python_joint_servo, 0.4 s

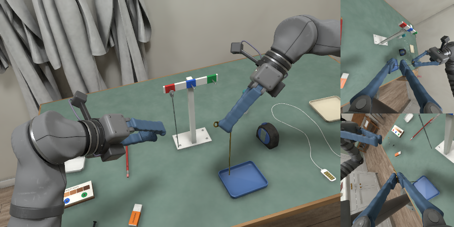R joints 83 34 -82 95 -81 70 -21, 515 33 229, -15 72 -68, 76 -36 -54, 0. L joints 26 41 -3 118 -126 97 -1, 531 201 253, 41 -73 -55, -31 -67 67, 14. Camera 72 251 687, 75 -15 -64, -27 -96 -10
right.servo_j([1.443, 0.589, -1.438, 1.653, -1.418, 1.226, -0.374])
right.gripper.move(0.000)
left.servo_j([0.451, 0.718, -0.060, 2.055, -2.196, 1.698, -0.012])
left.gripper.move(0.014)

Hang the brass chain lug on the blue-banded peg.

right.servo_j([1.532, 0.584, -1.480, 1.722, -1.610, 1.134, -0.338])
left.servo_j([0.450, 0.711, -0.019, 2.041, -2.199, 1.716, 0.095])
